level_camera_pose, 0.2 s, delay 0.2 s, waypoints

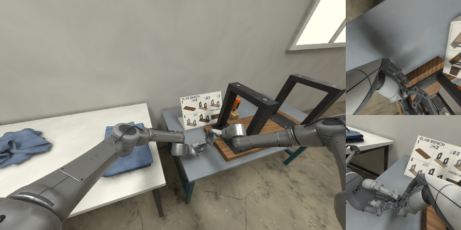R 244 651 522, -32 94 -14, -34 3 94, 0, tips 19 44 123, 19 58 124, 7 49 67, -11 46 60. L 222 653 514, 90 -13 41, -13 -99 -4, 8, tips 17 -39 134, 26 -63 135, 7 -62 136, -11 -44 72. Base. Head -2 37. Camera 1421, 0 61 79, 100 0 0
R561663381468594486466503594000t500500500i500500500m500500500r500500500 L556663379590487541487401496008t500500500i500500500m500500500r500500500 B500500500 E500500

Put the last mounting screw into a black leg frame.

R561663381468594486466503594001t500507497i501494497 L555663379590487541487401496003i500508500m500502499
